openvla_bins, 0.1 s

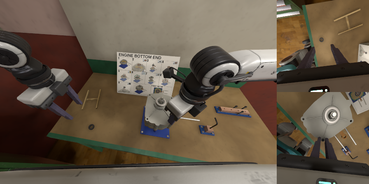R 145 114 382, 0 63 77, 83 -43 35, 16. L -277 74 396, 0 63 77, 15 -76 63, 62. Base. Camera 550, 0 -63 -77

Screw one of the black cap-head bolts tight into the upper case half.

128 128 128 128 99 93 33 128 128 128 128 128 128 123 128 128 128
